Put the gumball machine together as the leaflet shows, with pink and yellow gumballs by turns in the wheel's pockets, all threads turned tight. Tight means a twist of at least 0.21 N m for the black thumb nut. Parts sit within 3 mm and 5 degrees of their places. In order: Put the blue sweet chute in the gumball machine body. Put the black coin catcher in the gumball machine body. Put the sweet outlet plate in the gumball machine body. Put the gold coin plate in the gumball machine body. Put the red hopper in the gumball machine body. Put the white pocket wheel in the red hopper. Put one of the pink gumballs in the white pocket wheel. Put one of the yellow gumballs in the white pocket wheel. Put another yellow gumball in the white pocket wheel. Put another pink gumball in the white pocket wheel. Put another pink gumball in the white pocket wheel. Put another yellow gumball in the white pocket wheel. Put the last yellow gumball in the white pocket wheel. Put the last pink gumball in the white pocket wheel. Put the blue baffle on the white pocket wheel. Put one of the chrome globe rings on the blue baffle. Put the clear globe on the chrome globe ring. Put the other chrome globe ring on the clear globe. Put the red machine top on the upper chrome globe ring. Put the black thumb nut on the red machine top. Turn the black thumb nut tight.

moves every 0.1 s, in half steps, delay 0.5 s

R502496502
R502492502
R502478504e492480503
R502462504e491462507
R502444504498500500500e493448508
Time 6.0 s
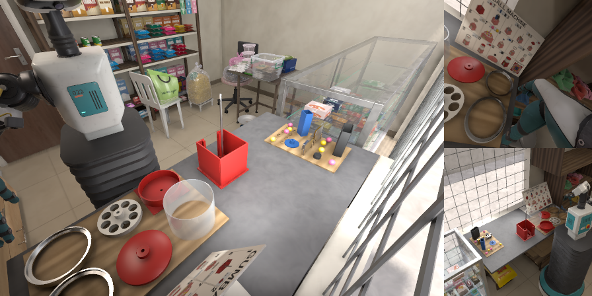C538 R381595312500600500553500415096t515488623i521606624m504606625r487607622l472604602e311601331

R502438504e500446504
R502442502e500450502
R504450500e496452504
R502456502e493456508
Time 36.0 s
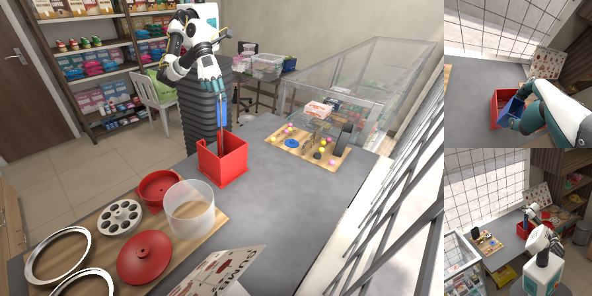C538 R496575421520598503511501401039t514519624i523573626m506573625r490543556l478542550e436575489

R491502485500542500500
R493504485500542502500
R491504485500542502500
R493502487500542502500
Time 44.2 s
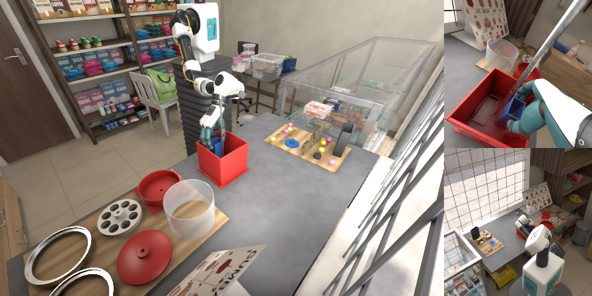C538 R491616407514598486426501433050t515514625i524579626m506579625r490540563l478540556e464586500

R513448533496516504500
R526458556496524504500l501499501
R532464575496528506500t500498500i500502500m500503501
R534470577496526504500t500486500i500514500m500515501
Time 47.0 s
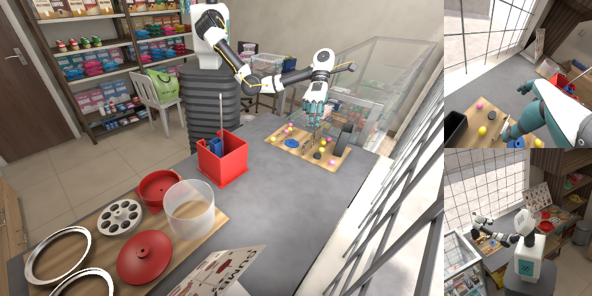C538 R600601424515598485446495416094t515492624i524601625m507601625r490540566l479539560e540588485

hold
hold
hold
hold
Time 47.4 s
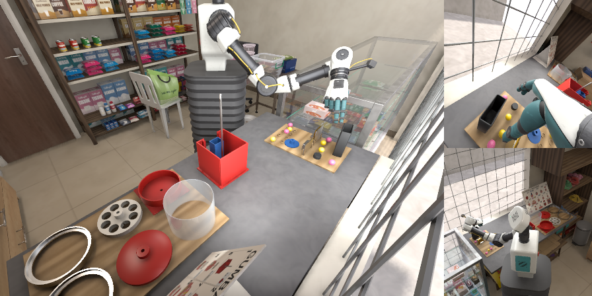C538 R616601429516598486453495412094t515492624i524601625m507601625r490540566l479539560e550588485

hold
hold
hold
hold
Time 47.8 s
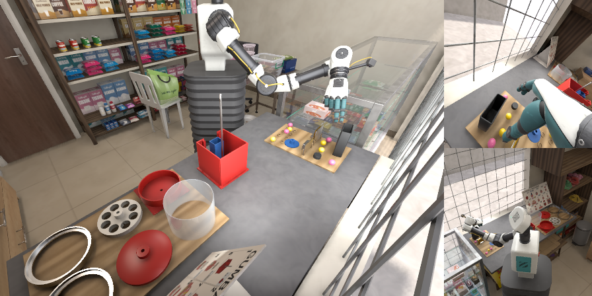C538 R616601430516598486454495412094t515492624i524601625m507601625r490540566l479539560e551588485

hold
R519500489504504500500
R540502479508510501500
R548502474508512501500
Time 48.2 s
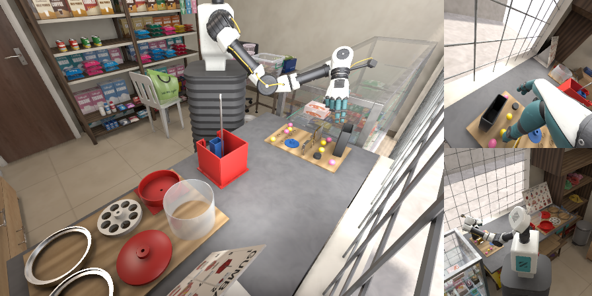C538 R616601429516598486453495412094t515492624i524601625m507601625r490540566l479539560e551588485

R542502477508510501500
R525498488
hold
R498496502
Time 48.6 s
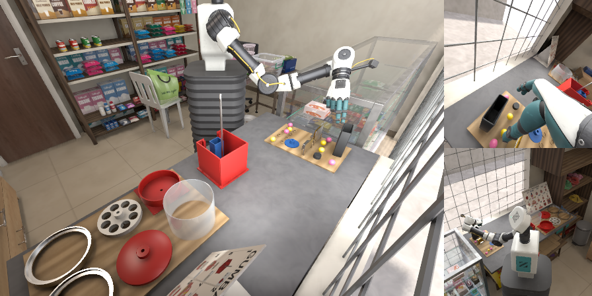C538 R618602428516598487452496412094t515492624i524601625m507601625r490540566l479539560e552587484

hold
hold
R498516502500502500500
R498534502
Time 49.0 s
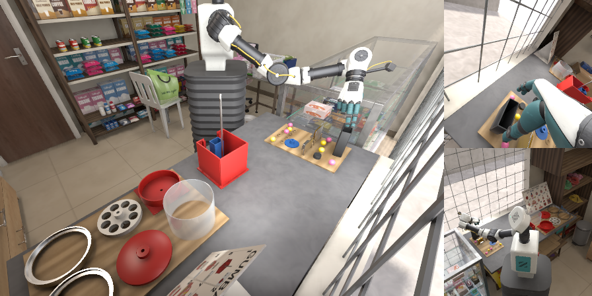C538 R626603424514599491447500415094t515492624i524601625m507601625r490540566l479539560e561575484

R496544504500502500500
R496538504
R496534504
R498528502
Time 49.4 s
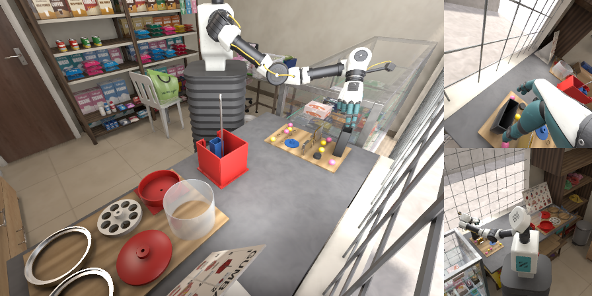C538 R626603424515598491447500415094t515492624i524601625m507601625r490540566l479539560e561575484

R498516502
R498506502
hold
Rt500504500i500495500m500495500
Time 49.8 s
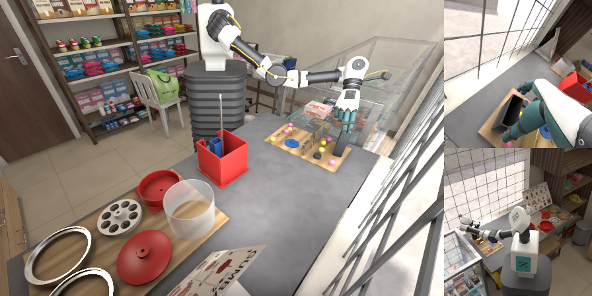C538 R626612424514599491446500416094t515492624i524601625m507601625r490540566l479539560e560578484

hold
Rt500504500i500496500m500495500
Rt500504500i500496500m500495500
Rt500504500i500495500m500495500
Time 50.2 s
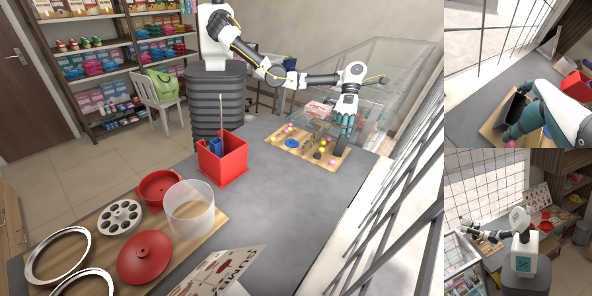C538 R626615424515598491446500416094t515492624i524601625m507601625r490540566l479539560e560578485

Rt500504500m500495500
Rt500501500i500496500m500499500
Rt500505501i500498500m500498500r500500499l500500499
Rt501513501i500495501m500495500r500500497l500500498
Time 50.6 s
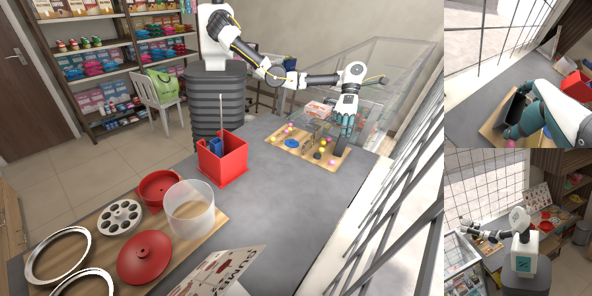C538 R626615424515598491446500416083t515497625i524596625m506596625r490540566l479539560e560578485

Rt501519501i499493501m500492500l501500497
Ri499492501r500500497
Ri499491500m500491499r500500497l501501497
Rr500500497
Rr500500497l500500498
Rt500517500r500500497l500500498
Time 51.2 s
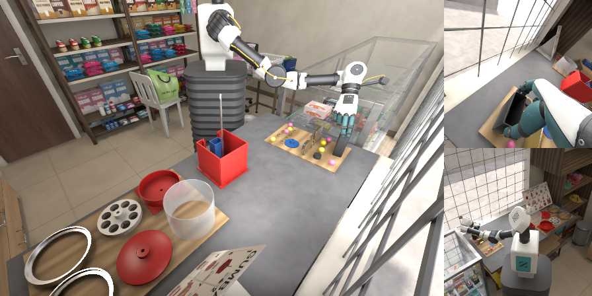C538 R626615424515598491446500416076t515501625i524592626m506592625r490540564l479539558e559578485

hold
R498484502r500501497l500501498
R498464502500498500500
R498454502500490500500
R496460504500478500500r500501499l500501499
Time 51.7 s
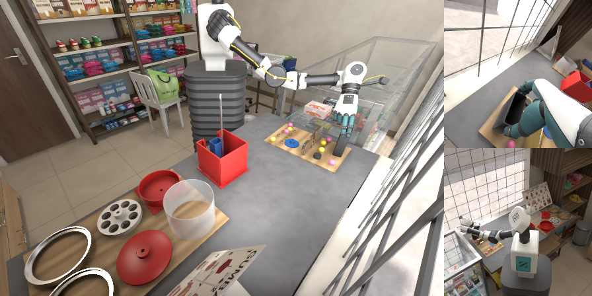C538 R626615424515598491446500416075t515501625i523591625m506591625r490540560l479540554e560578485

R494472504500466500500
R492474501500460498500
R490474501500460498500r499501499
R488474503500460500500
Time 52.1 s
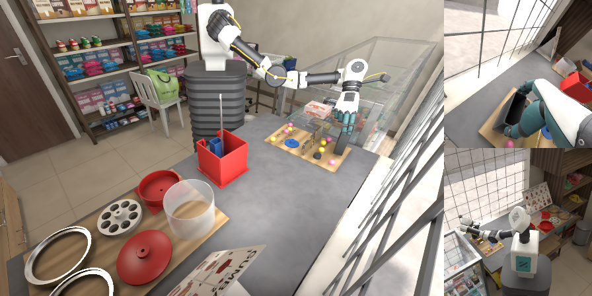C538 R626611424515598491447500415075t515501625i523591625m506591625r490541557l479540552e560578484

R490474505500458500500
R488474503500458500500
R488474503500458500500
R488472503500458500500
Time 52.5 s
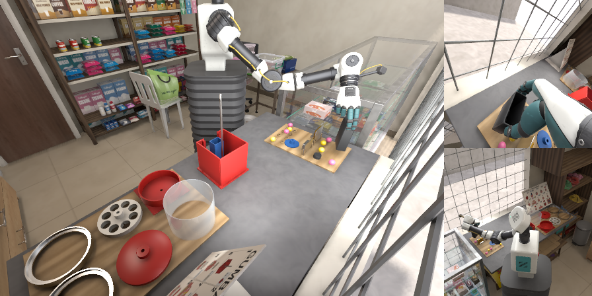C538 R625606424517598495467500405075t515501625i523591625m506591625r490542557l478541551e555582482

R490474505500460498500
R488474505500460498500
R488472505498460498500
R490470505498458500500
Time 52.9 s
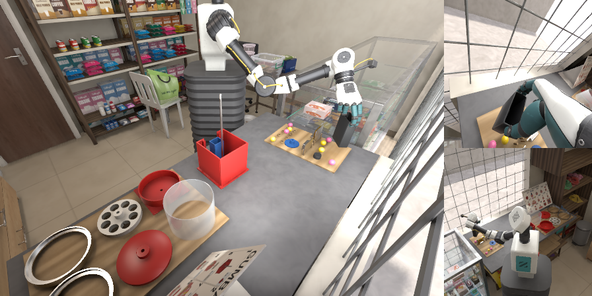C538 R623602425517598500495500400075t515501625i523591625m506591625r490542556l478541551e548587478

R489472507500458500500
R489472507500458500500
R489472507500460500500
R489472507500458500500
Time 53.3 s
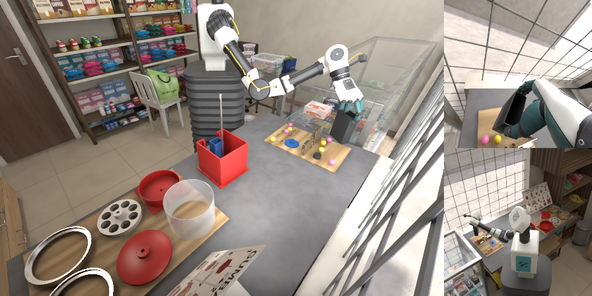C538 R621598425517598504523500403075t515501625i523591625m506591625r490542556l478541551e541589471

R489472509500458500500
R487472511500460500500
R487472511500460500500
R487472511500460500500
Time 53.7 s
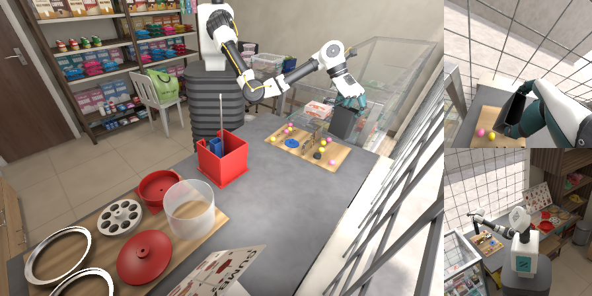C538 R619593426515598508550500413075t515501625i523591625m506591625r490542556l478541551e533588463

R487472511500462500500
R489476509500468500500
R491482507500476500500
hold
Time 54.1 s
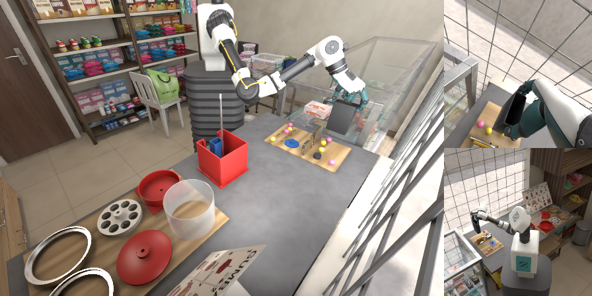C538 R617588428512599512572500430075t515501625i523591625m506591625r490542556l478541551e526583453

hold
hold
hold
hold
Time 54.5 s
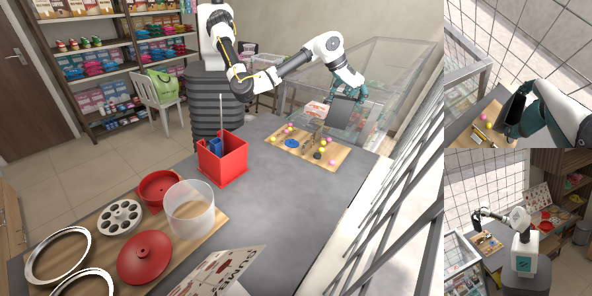C538 R615584429508599514587500450075t515501625i523591625m506591625r490542556l478541551e519576444

hold
R500496502
hold
R500496502
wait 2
B498499496
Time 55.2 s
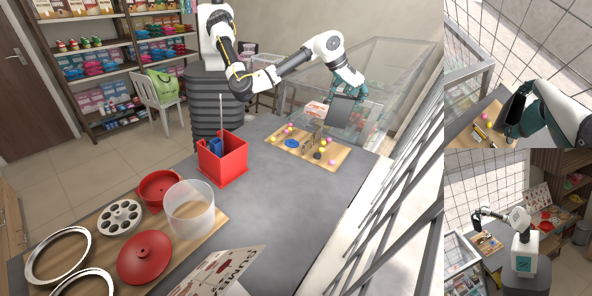C538 R615584430508599515588500452075t515501625i523591625m506591625r490542556l478541551e518574443

B493495486
B485489471
B477484457
B471481446
B467479439
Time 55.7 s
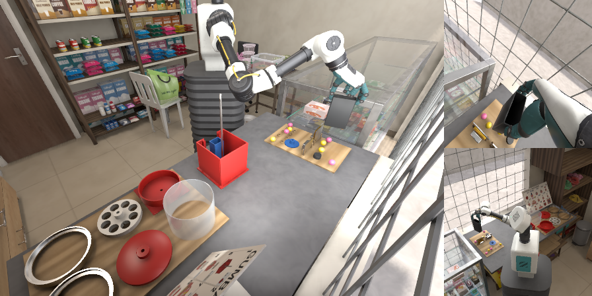C538 R615584429508599515588500452075t515501625i523591625m506591625r490542556l478541551e518574443

B466478436
B467479438
B471482445
B477485456
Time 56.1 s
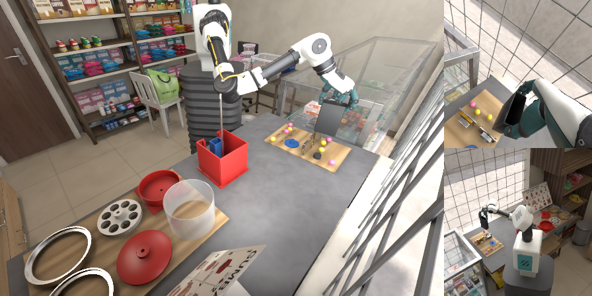C538 R595584414509599514583500444075t515501625i523591625m507591625r490542556l478541551e502573437

B484489469
B492495485
Ri500492501m499492500
hold
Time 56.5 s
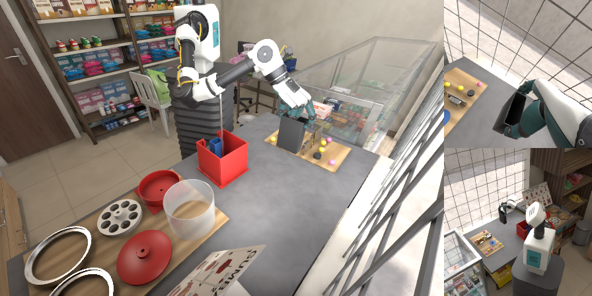C538 R552584391512599512572500430075t515501625i523591625m506591625r490542556l478541551e467574431

hold
hold
hold
hold
